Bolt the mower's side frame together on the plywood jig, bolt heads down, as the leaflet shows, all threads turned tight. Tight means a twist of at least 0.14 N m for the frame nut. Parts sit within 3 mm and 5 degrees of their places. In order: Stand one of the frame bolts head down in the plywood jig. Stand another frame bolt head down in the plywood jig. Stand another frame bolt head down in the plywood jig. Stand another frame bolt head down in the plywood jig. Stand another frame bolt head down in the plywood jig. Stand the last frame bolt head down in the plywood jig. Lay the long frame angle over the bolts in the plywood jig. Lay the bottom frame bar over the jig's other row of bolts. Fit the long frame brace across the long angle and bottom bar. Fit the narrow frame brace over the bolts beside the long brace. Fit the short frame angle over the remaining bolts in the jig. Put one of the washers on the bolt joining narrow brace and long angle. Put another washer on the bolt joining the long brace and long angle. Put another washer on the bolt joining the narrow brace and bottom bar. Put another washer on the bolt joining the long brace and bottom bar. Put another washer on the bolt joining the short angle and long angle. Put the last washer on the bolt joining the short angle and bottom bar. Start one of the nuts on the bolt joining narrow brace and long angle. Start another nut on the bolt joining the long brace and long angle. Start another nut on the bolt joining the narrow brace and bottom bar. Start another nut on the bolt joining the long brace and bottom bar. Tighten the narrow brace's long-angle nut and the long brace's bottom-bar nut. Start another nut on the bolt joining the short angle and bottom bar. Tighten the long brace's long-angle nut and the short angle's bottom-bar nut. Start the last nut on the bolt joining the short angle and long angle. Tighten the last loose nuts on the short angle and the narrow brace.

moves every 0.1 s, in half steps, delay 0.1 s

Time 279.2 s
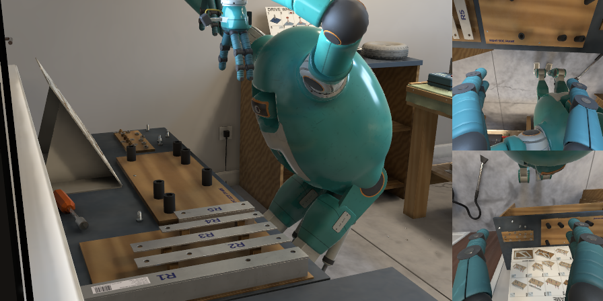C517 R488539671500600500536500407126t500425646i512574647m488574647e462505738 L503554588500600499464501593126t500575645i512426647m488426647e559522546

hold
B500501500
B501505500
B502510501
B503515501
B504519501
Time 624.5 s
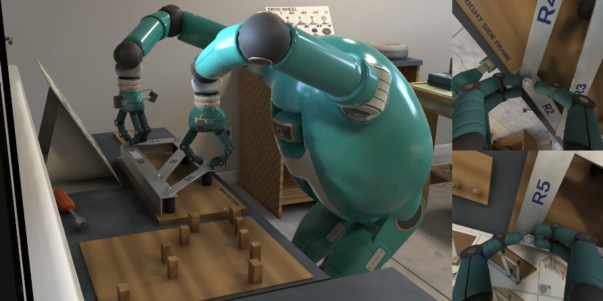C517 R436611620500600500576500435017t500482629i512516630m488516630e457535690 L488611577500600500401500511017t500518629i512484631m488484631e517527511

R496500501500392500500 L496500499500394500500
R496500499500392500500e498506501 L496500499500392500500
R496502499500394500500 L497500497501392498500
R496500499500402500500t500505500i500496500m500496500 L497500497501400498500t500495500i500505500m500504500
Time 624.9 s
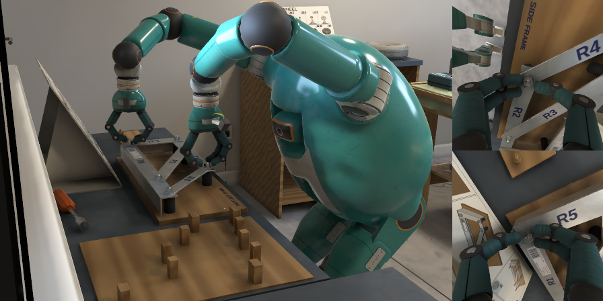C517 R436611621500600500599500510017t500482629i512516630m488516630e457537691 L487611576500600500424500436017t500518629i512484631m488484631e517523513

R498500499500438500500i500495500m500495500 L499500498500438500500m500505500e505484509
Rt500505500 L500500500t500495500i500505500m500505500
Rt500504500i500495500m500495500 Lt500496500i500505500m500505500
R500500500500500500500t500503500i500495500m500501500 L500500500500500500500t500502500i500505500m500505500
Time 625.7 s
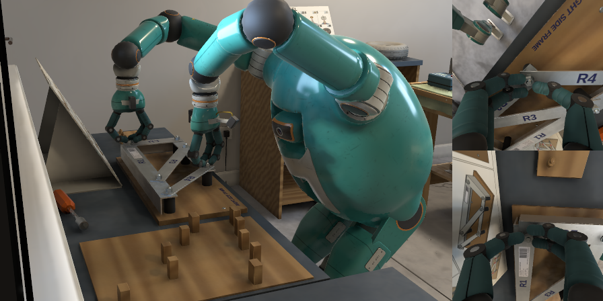C517 R435611620500600500589500546007t500486630i512506631m488514631e456539691 L487611576500600500453500412007t500516630i512489631m488494631e518520514

Rt500510494i500496496m500491496 Lt500488494i500510495m500505496
R500500500500506500500t500510494i500495496e501492498 L500500500500506500500m500504497
R502500501500544500500i500495497m500490495e503486497 L502500501500544500500i500511494m500504498
R504500501500586500500i500497499 L503502503500586500500t500490494i500512494
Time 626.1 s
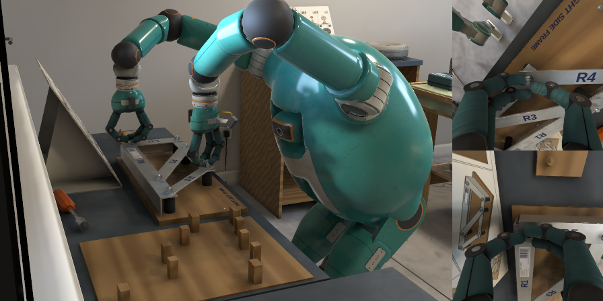C517 R435611620500600500591500541002t500489629i512502627m488513631e457538691 L487611576500600500447500415002t500513629i512489631m488498627e518520514

R504500501500604500500t500510494m500489495 L503502503500606500500
R504500501500606500500 L505502503500608500500e495518491
R504500499500606500500i500499500m500488494 L504502501501608502500
R505500496500608500500e503486495 L504502501501608502500
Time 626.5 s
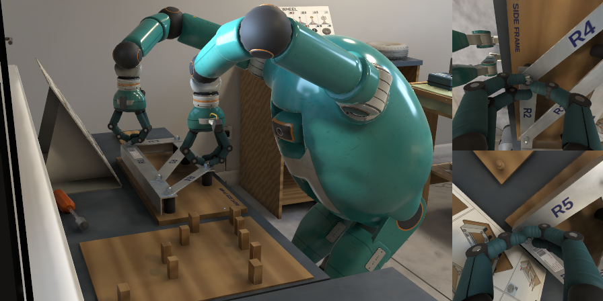C517 R436611621500600500594500466000t500490629i512501626m488514631e457537691 L488611576500600500403500476001t500512630i512488631m488500626e517525512

R505502496500608500500 L504502499500608500500
R503502495500608500500 L504502499500608500500e498516492
R500502494500608500500 L501502498501608502500
R500502494500608500500e502488491 L501502498501608502500
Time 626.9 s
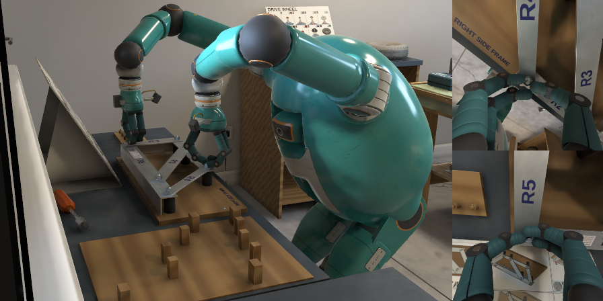C517 R437611620500600500540500408000t500490629i512501627m488514631e457535690 L489611576500600500416500554001t500512630i512488632m488500626e517529510

R500502494498608501500 L501502496500610500500
R498502494498608501500 L501502496500608500500e500514492
R496502493500608500500 L499502496501608502500
R494502493500608500500e500488487 L498502494501610502500
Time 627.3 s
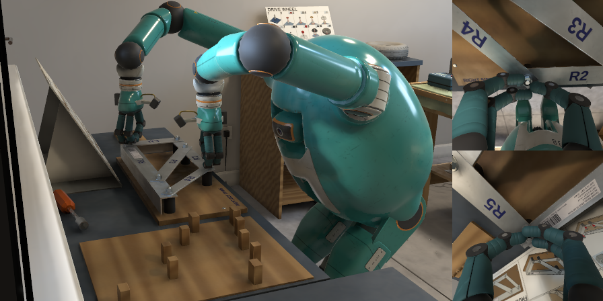C517 R438611619500600500460500408000t500490629i512501627m488514631e458532689 L490611576500600500483500598001t500512629i512488632m488500626e517532508

R494502495500606500500e503484491 L496502495500608500500i500514493
R493502496500608500500 L497502497500608500500e500512494
R491500497500608500500 L497502497500608500500
R491500498498608501500 L495502497500608500500
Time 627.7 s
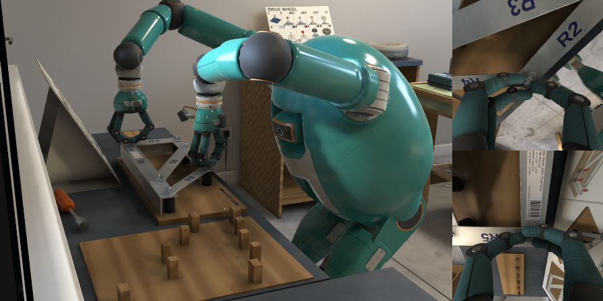C517 R437611618500600501406501466000t500490629i512501627m488513631e458530686 L490611574500600500560500580001t500512629i512488632m488500626e517535506

R492502500498606501500e503490495 L495502497500608500500e499512496
R492502500500608500500e504486493 L494502500500608500500
R492502502500608500500e504486493 L494502500500608500500
R493502504500608500500e505486496 L494502500500608500500
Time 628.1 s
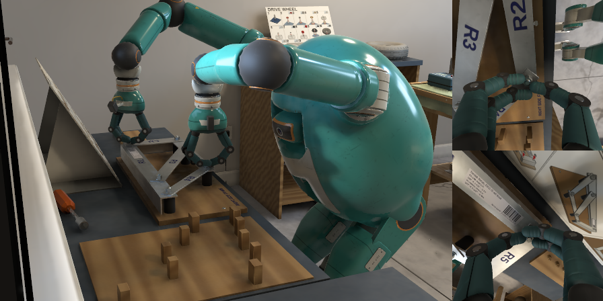C517 R436611618500600500411500545000t500490629i512501627m488514631e459527685 L489611574500600500599500511001t500512629i512488632m488500626e517538505

R493502504500608500500 L494502502500608500500
R495502506500606500500 L496502501500608500500
R495502506500606500500e505486496 L497502503500608500500e497510503
R498502507500600500500t500507496i500499500m500490495 L497502503498600501500t500493496i500511494
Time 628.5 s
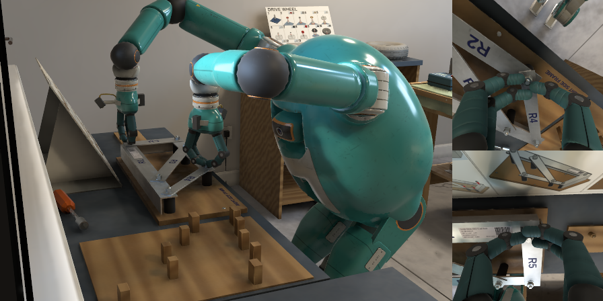C517 R435611618500600500471500596000t500490629i512501627m488513631e460525684 L488611574500600500576500435001t500512629i512488632m488500626e516542504

R499502504500562500500t500503499m500496499 L499502502498564501500t500498499i500504498
R501502502500524500500t500499500i500501500m500501500 L500502500500524500500t500501500i500499500m500499500
R501502502t500498500i500503500m500502500 L500502500t500502500i500498500m500498500
Rt500496500i500504500m500504500 Lt500504500i500496500m500496500
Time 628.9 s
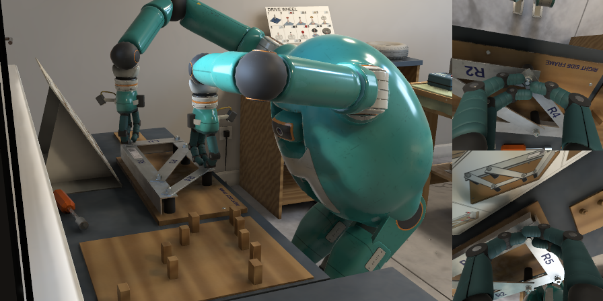C517 R435611619500600499509501600001t500489630i512500627m488513631e460523684 L487611575500600500546500411001t500512629i512488632m488500626e515543505

Rt500495500i500505500m500505500 Lt500505500i500495500m500495500
R500500500t500494500i500511502 Lt500505500i500494500m500488503
Rt500496500i500511503m500500499 Lt500502500i500496499m500488503
Rt500498500i500509503 Li500500499m500490503
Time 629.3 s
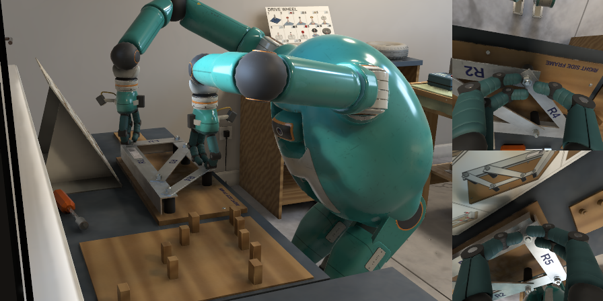C517 R435611619500600500509500600013t500483630i512508628m488518632e460523684 L487611575500600500546500411013t500517630i512482632m488492627e515543505

Ri500506502 Lm500494502
Li500502500
R500500500500492500500
R499500498500454500500 Lm500499501
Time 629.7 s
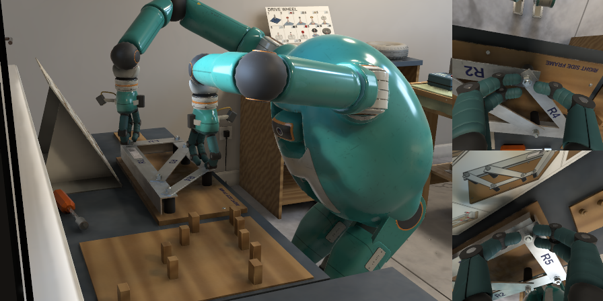C517 R435611619500600500509500600017t500482630i512515630m488517631e460523684 L487611575500600500546500411017t500517629i512483631m488485630e515543505

R501500496500414500500e496510499
R501500496502396499500
R503498495500394500500
R503500497500392500500e495512506
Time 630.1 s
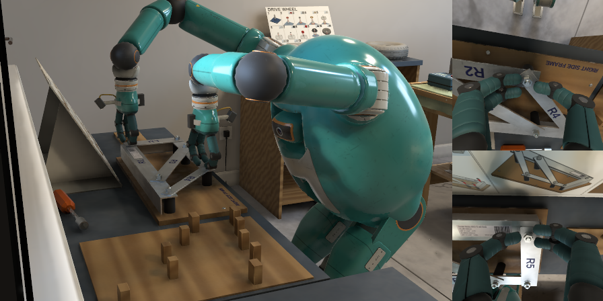C517 R435611618500600500447500585017t500482630i512516630m488517631e460525684 L487611575500600500546500411017t500517630i512483631m488484631e515543505

R504500499500394500500
R504500499500392500500
R504502499500392500500e497510505
R504502501500394500500
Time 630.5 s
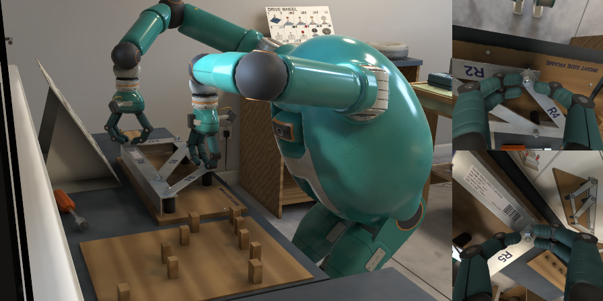C517 R436611618500600500402500520017t500482630i512516630m488517631e458528686 L487611575500600500546500411017t500517630i512483631m488484631e515543505

R504500501500394500500
R505500503500394500500e497510505
R503500503500392500500
R503498503500392500500
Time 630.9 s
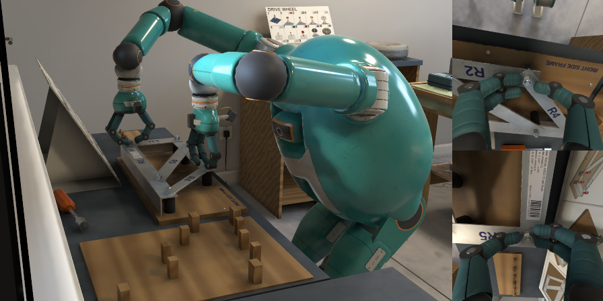C517 R437611618500600500418500443017t500482630i512516630m488517631e458531687 L487611575500600500546500411017t500517630i512483631m488484631e515543505

R501500504500394500500e500506506
R501500504500394500500
R501500504500392500500
R500502506500392500500e498512507
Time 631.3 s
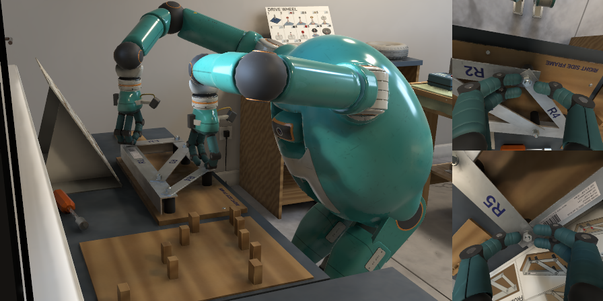C517 R437611619500600500484500401017t500482630i512516630m488517631e458533689 L487611575500600500546500411017t500517630i512483631m488484631e515543505

R499500504500392500500
R499500504501392502500e499506504
R497500503501394502500
R495500504502394499500
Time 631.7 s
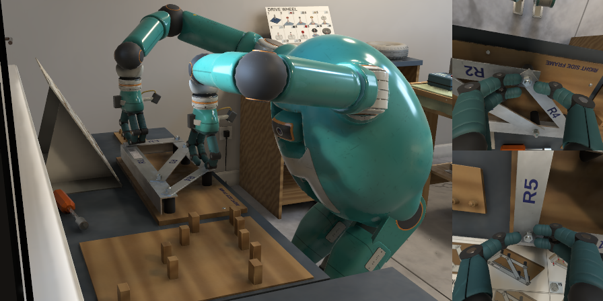C517 R437611620500600500562500421017t500482630i512516630m488517631e457535690 L487611575500600500546500411017t500517630i512483631m488484631e515543505

R495500504502394499500e499508502
R496500501500392500500
R496500499500392500500
R496500499500392500500e498506499
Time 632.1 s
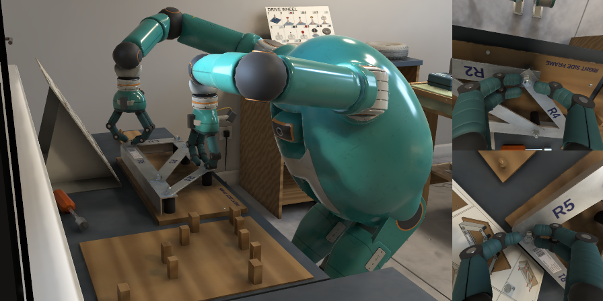C517 R436611620500600500599500489017t500482630i512516630m488517631e457537691 L487611575500600500546500411017t500517630i512483631m488484631e515544505

R498500499500400500500t500505500i500496501m500496500
R498500499500438500500t500506500m500495500
R498502501500478500500i500495500m500495500
Rt500504500i500495500m500495500
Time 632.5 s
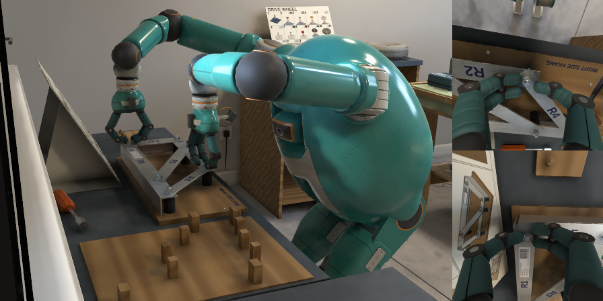C517 R435611620500600500590500545012t500485630i512514631m488514631e456539691 L487611575500600500546500411017t500517630i512483631m488484631e515543505

R500500500500500500500t500503500i500495500m500500499
Rt500498500i500495500
Ri500495500
R500500500t500502498i500499499m500497499
